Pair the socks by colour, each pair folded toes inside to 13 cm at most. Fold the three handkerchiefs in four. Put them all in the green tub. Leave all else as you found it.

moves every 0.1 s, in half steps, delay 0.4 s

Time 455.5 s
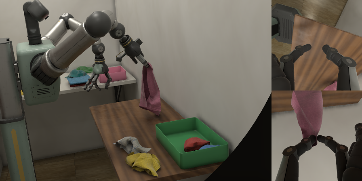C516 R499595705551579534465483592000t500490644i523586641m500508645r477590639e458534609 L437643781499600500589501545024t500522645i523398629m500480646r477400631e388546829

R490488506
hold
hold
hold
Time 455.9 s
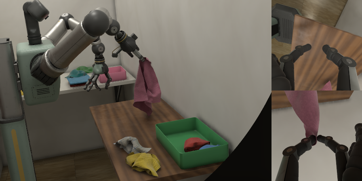C516 R496589709553575540463478590000t500490644i523586641m500508645r477590639e457533608 L437643781499600500589501545024t500522645i523398629m500480646r477400631e388546829

hold
hold
hold
hold
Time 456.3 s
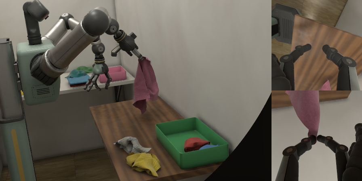C516 R496589709553575540463478590000t500490644i523586641m500508645r477590639e457532608 L437643781499600500589501545024t500522645i523398629m500480646r477400631e388546829

hold
hold
hold
R496498499
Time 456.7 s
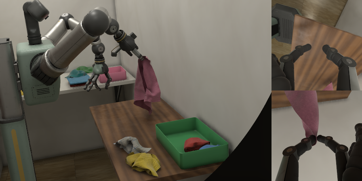C516 R496589709553575540463478590000t500490644i523586641m500508645r477590639e457532608 L437643781499600500589501545024t500522645i523398629m500480646r477400631e388546829

hold
hold
hold
hold
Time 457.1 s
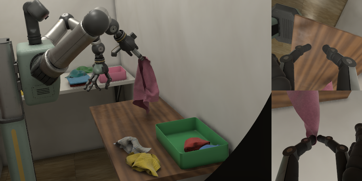C516 R496589709553575540463478590000t500490644i523586641m500508645r477590639e457532608 L437643781499600500589501545024t500522645i523398629m500480646r477400631e388546829

hold
hold
hold
hold
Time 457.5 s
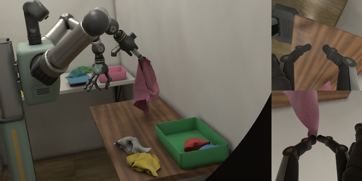C516 R495589709553575540463478590000t500490644i523586641m500508645r477590639e457532608 L437643781499600500589501545024t500522645i523398629m500480646r477400631e388546829

hold
hold
hold
hold
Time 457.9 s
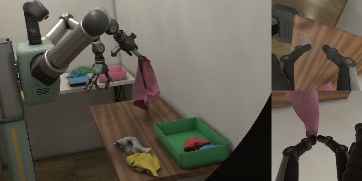C516 R495589709553575540463478590000t500490644i523586641m500508645r477590639e457532608 L437643781499600500589501545024t500522645i523398629m500480646r477400631e388546829

hold
hold
hold
hold
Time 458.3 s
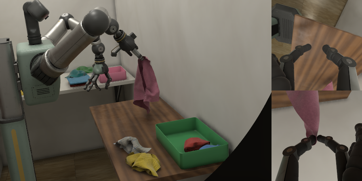C516 R495589709553575540463478590000t500490644i523586641m500508645r477590639e457532608 L437643781499600500589501545024t500522645i523398629m500480646r477400631e388546829

hold
hold
hold
hold
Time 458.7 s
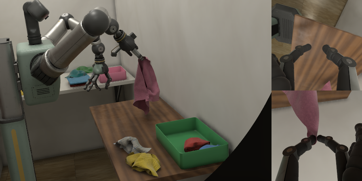C516 R495589709553575540463478590000t500490644i523586641m500508645r477590639e457532608 L437643781499600500589501545024t500522645i523398629m500480646r477400631e388546829

hold
hold
hold
hold
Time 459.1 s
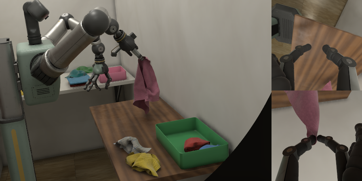C516 R495589709553575540463478590000t500490644i523586641m500508645r477590639e457532608 L437643781499600500589501545024t500522645i523398629m500480646r477400631e388546829

hold
hold
hold
hold
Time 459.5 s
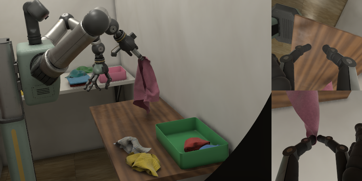C516 R495589709553575540463478590000t500490644i523586641m500508645r477590639e457532608 L437643781499600500589501545024t500522645i523398629m500480646r477400631e388546829

hold
hold
hold
hold
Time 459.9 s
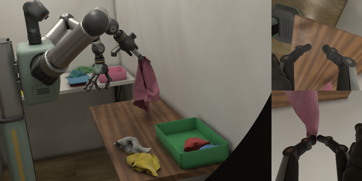C516 R495589709553575540463478590000t500490644i523586641m500508645r477590639e457532608 L437643781499600500589501545024t500522645i523398629m500480646r477400631e388546829

hold
R500500492e495498495
R501500482
R503498474498500501500
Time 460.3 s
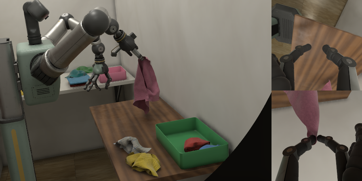C516 R495589709553575540463478590000t500490644i523586641m500508645r477590639e457532608 L437643781499600500589501545024t500522645i523398629m500480646r477400631e388546829

R505498466
R506500460497502503500
R506502454495502503500
R507500450495500503500
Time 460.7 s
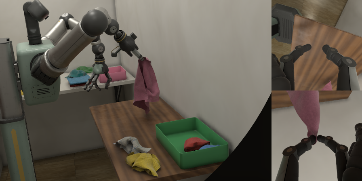C516 R496590706553575539463479591000t500490644i523586641m500508645r477590639e456533605 L437643781499600500589501545024t500522645i523398629m500480646r477400631e388546829

R507500448495500503500
R508502446495502503500
R508502444495502503500
R508500446495500503500e480514466
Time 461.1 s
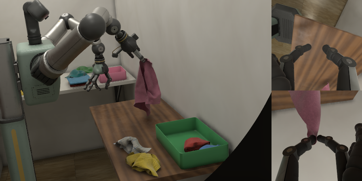C516 R498590697552577537464481591000t500490644i523586641m500508645r477590639e453536598 L437643781499600500589501545024t500522645i523398629m500480646r477400631e388546829

R508500446495500503500e475504471
R507500450495502503500e475500475
R508500454495502503500e483506479
R507500458495500503500e488510482
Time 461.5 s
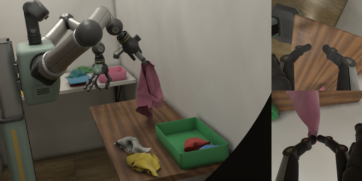C516 R500591685550580534465483592000t500490644i523586641m500508645r477590639e450540590 L437643781499600500589501545024t500522645i523398629m500480646r477400631e388546829

R505500464495500503500
R503500474
R501500482
R499498489
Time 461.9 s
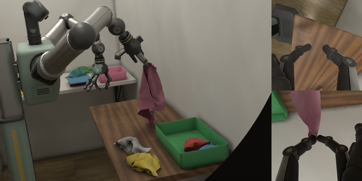C516 R502591675548582531466485593000t500490644i523586641m500508645r477590639e445542584 L437643781499600500589501545024t500522645i523398629m500480646r477400631e388546829

hold
hold
hold
hold
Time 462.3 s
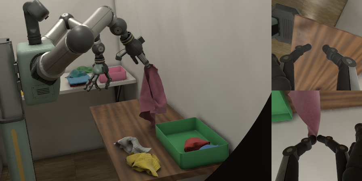C516 R502592671547583530466486593000t500490644i523586641m500508645r477590639e444544582 L437643780499600500589501545024t500522645i523398629m500480646r477400631e388546829

hold
hold
R498498501
R495500511499500502500
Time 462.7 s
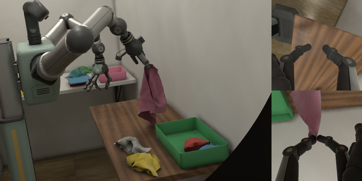C516 R502591671548583529466486593000t500490644i523586641m500508645r477590639e444544582 L437643781499600500589501545024t500522645i523398629m500480646r477400631e388546829

R490500522
R488502530499500502500
R487504534499500504500
R487504536
